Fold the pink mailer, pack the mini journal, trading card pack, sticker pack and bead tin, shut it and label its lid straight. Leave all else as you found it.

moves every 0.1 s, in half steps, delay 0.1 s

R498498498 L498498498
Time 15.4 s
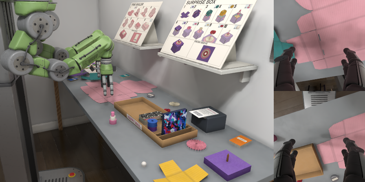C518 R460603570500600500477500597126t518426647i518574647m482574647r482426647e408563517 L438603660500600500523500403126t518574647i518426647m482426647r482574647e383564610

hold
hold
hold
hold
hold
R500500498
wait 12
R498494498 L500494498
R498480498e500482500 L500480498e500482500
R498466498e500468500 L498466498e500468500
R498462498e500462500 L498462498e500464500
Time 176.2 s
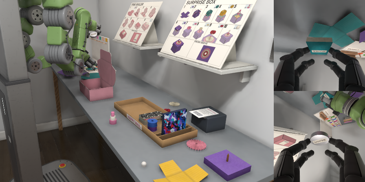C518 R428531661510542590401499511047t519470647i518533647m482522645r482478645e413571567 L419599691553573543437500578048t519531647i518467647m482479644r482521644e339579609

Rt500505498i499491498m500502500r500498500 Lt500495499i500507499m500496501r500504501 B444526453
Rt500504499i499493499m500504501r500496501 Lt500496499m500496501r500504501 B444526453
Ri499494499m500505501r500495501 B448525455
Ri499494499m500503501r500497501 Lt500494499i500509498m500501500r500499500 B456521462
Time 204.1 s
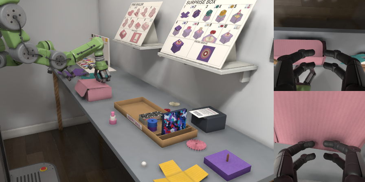C518 R447610627510599507435501576019t518482630i518517630m482518630r482482631e393560563 L397603623549583526453500588020t519518630i518482631m482482630r482518631e292571614

R487500492504498503500i500514507 L466456456503502494500
R498492496513492510500 L477448446
R517482508523484519500 L507456455
R534476518529480525500i500507502 L531466460
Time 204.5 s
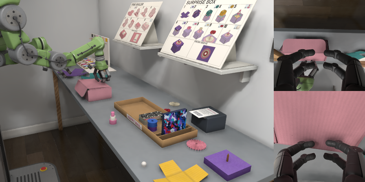C518 R447609627504599513432493573028t518482630i518526635m482518630r482482631e393561562 L394595616552581527454500589020t519518630i518482631m482482630r482518631e291571619

R541470519531480526500i500499499 L540470463500500500500
R530478512523488519500i500491495 L529478472
R513486504511494509500i500489495
hold
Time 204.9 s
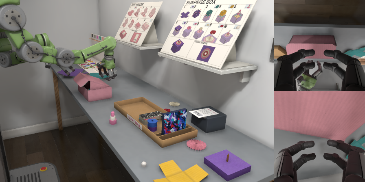C518 R454604631486595530428470562027t518481630i518525634m482518630r482482631e404557562 L401590610552581527454500589020t519518630i518482631m482482630r482518631e302571617

R494496499502500498500 L494498499
Ri500498499
Le510526497
R502500498
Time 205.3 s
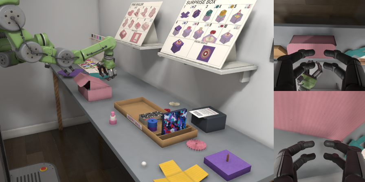C518 R453604631487594531427470562021t518482630i518519631m482518630r482482631e404557561 L400590610552581527454500589020t519518630i518482631m482482630r482518631e302571617

hold
hold
hold
hold
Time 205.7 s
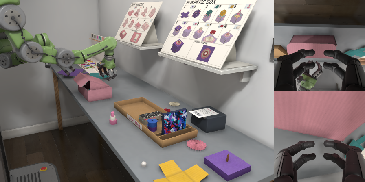C518 R453604631487594531427470562021t518482630i518518631m482518630r482482631e404557561 L400590610552581527454500589020t519518630i518482631m482482630r482518631e302573617

R498498498
R498498498 L498500498
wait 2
R496506499 L507528495510500481500
R494514497e498498498 L517556494519498461500
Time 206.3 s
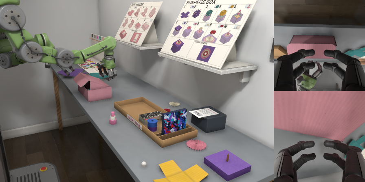C518 R453604631487594531427470562021t518482630i518518631m482518630r482482631e404557561 L400590610552581527454500589020t519518630i518482631m482482630r482518631e302573617

R494518497 L523568493524500451500
R494516497 L523564493524500453500
R496512499498500500500 L517546494516502468500
R498508498496502502500 L512528499
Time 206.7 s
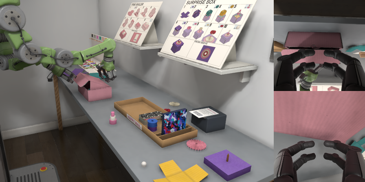C518 R452607631487594531427470562021t518482630i518518631m482518630r482482631e403557561 L405602609572558539453500588020t519518630i518482631m482482630r482518631e296578625

R498504496496504502500 L510514503
R498504496 L511510505
R498502496500502500500 L513498506
R498500498500502500500 L517484506
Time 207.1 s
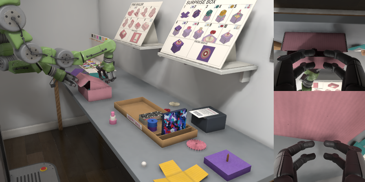C518 R452609630486595529429470564021t518482630i518518631m482518630r482482631e403557561 L408606610575552540453500588020t519518630i518482631m482482630r482518631e295579625

R498498498498502500500 L521468509
R500498498496504500500 L526456513
R500498498496506502500 L528452515
R498500498496506502500 L528456513i500500499
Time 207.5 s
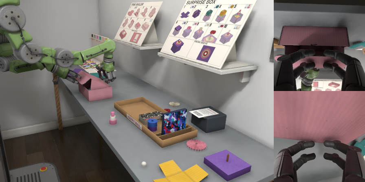C518 R452609630486595528430471565021t518482630i518518631m482518630r482482631e403557562 L412601612575552540453500589020t519518630i518482631m482482630r482518631e297579622

L517472508
L506488503r500501500
Rt500501501 Lt500501501
hold
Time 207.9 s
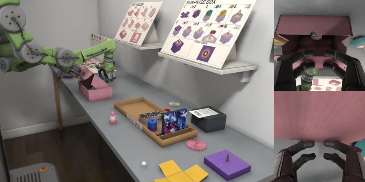C518 R452609630486595526432471568021t518482630i518518631m482518630r482482631e404556562 L416595614575553540453500588019t519517630i518482630m482482630r482517630e300579619

R498502496 L502500500502500498500i500500501m500500501r500501501
R504502498496506502500 L513500504507502489500
R508502499492510503500 L522502511511502478500
R506502499492510503500 L524506513513502474500
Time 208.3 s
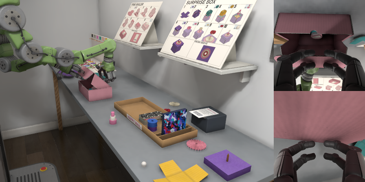C518 R452609630486596526433472569019t518483631i518518630m482518630r482482631e404556563 L417594615577549540454500589020t519518631i518482631m482483630r482518630e300580619

R502502498494508503500t500499500 L522508511513502474500
R500502498 L519506508510502481500i500501500m500499501
Rt500498500 L517510506
R493498495504496498500 L511516505494498513500
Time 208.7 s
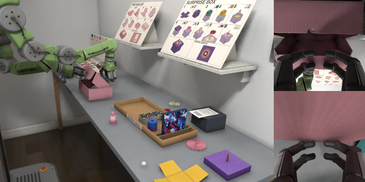C518 R454609630485596522438474574019t518483630i518518630m482518630r482482631e406554564 L422595617585532543455500589020t519518631i518482631m482483630r482518630e298581619

R487494494506494497500t501498501 L504520501484498532500t500500499r500500501
R489494493506494497500 L502514498487500528500m500498501
L500508498494502513500i500500499
R498502498
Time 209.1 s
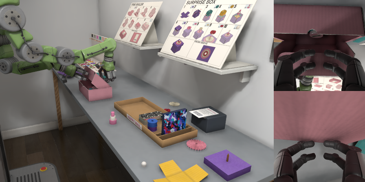C518 R452608630486596525435473571021t519481631i518518630m482518630r482482631e404556563 L423598618579545541454500589020t519518631i518483631m482483630r482518630e302581617

Lm500497501
R496500499502498500500 L500504500499500506500i500499500
R489496495507492495500t500500501 L492518497489500526500r500501502
R481490492513484490500 L483532494477502545500r500502502
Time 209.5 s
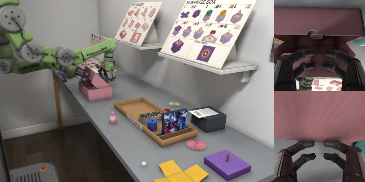C518 R452608630486596525434472570021t519481630i518518631m482518630r482482631e404556562 L423598618579547540455500589020t519518630i518483630m482482630r482517630e302581617

R474490489508488487500 L481536490474504550500m500498502
R472494487498494484500 L480532488477504543500
R479502491488502485500 L480528488476504537500m500500501
R485508494484506488500t499500501 L481524490478506533500
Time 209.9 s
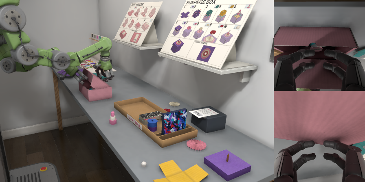C518 R449606628493596528427476564020t519482631i518518630m482518630r482482631e398560558 L419606616561574529456501590020t519518630i518482630m482480631r482518631e308579614

R489512495485508490500 L479516491481506526500
R489514495485510490500i500501501 L479510491484504520500m500501499r500502501
R491512495489508493500 L485504492492502513500m500501499
Ri500502502
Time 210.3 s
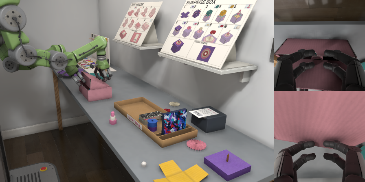C518 R448607627502598518429489569019t518482631i518517629m482518630r482482631e395560560 L415610614547587516459506591020t519518630i518482630m482481631r482518631e312577612

hold
Ri500503503 L498498498m500501500
hold
R491512495494506497500t501500500 L496500499r500501500
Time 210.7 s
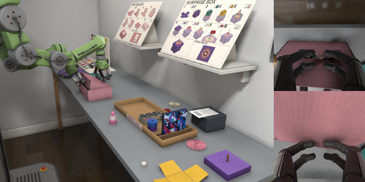C518 R447607627504599516430491571019t518482631i518517629m482518630r482482631e394560561 L414610613545588515459505591020t519519630i518482630m482481631r482519631e312577612

R491516493491512495500 L496502499r500500499
R491516495493510495500i500503503 L496502499
Lr500499500
Ri500505504
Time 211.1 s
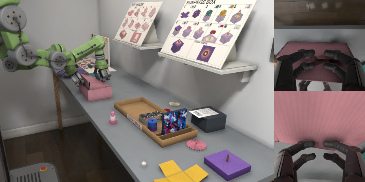C518 R447608626507599512434495575018t519482630i518516629m482518630r482482631e393560561 L413611613545588515459505591020t519519630i518482630m482482631r482519631e312577612

R493512495498500500500
Lr500499500
Ri500506504
Rt499500501i500506505
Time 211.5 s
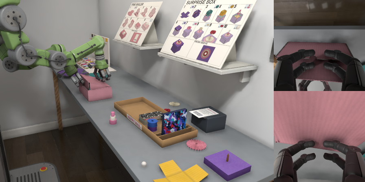C518 R447608626507599511434496575018t519482630i518516629m482518630r482482631e393560562 L413611613545588515459505591020t519519630i518482630m482482631r482519631e311577612

Ri500507505 L498496496
R493514495498504498500 L483492494506498501500
R493516495496506497500 L465488494511494505500r500499499
R493516495493508495500t500499501i500507505 L449482508510496501500
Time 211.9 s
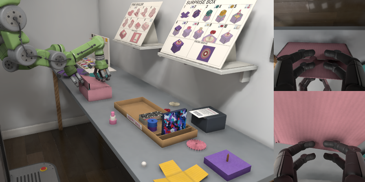C518 R447608626507599511435497576018t518483631i518517630m482518630r482482631e393560561 L412611613544588516458504591020t519519630i518482630m482482631r482518631e311577613

R494514497493508495500i500507504 L439480528507498495500
R494514497t500498500 L438472552507500489500
R494514499496502497500i500507504 L446468565506500485500r500501500
L465478547505500489500
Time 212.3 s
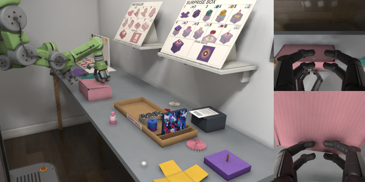C518 R447610625510599506439501579019t518482631i518517630m482518630r482482631e392561562 L401606618546586523456500590020t519519630i518482630m482482631r482517630e298574614

hold
R498508496i500508504 L500498500
hold
Rt501500500i500508505
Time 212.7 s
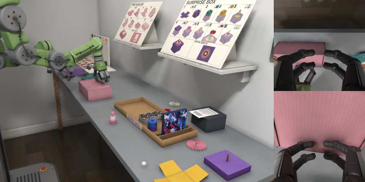C518 R446611625511599505439503579020t518481631i518518630m482518630r482482631e392561563 L396603624550583524456500590020t519519630i518482630m482482631r482518630e291573613

hold
Rt501501500 L500500500
Rt500501500
hold
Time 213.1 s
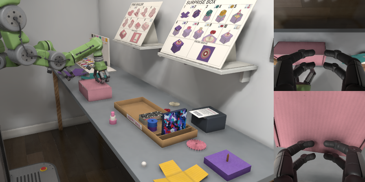C518 R446611625511599505439503579021t519481631i518518630m482518630r482482631e392561563 L396603624550583524456500590020t519519630i518482630m482482631r482518630e291573613

L500500498
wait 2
R496492499t500494500i500514505m500506500r500494500 Lt500502500i500497500m500497500r500503500
R498474496t500488501i500522503m500511500r500489499 L506494499502502500500
R501442488500496500500t500485503i500529504m500516504r500484503 L545478509517518504500t500502500
R505416471502492502500t500485508i500516505m500516508r500484508 L589458515533536510500
